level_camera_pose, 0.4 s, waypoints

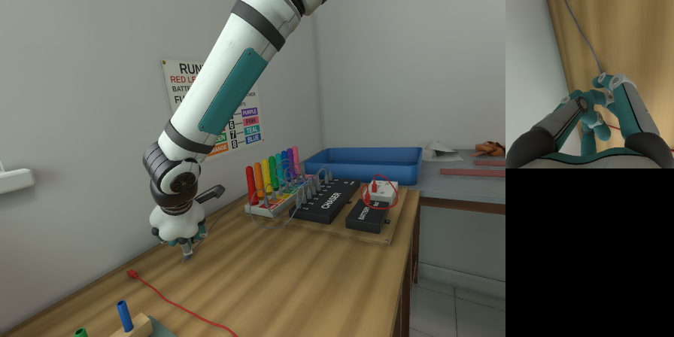R -206 271 501, -27 80 54, -32 45 -83, 23, tips 0 31 92, 20 -6 147, 10 -6 122, 7 -15 110, -19 -6 146. Base. Camera 319, -3 24 97, 99 13 0
R449568375473580554468545417023t500500500i500500500m500500500r500500500l500500500 B500500500

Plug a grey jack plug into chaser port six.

R449568376491587548416519449024t500497508i500499499m497497495r506497490l499501500
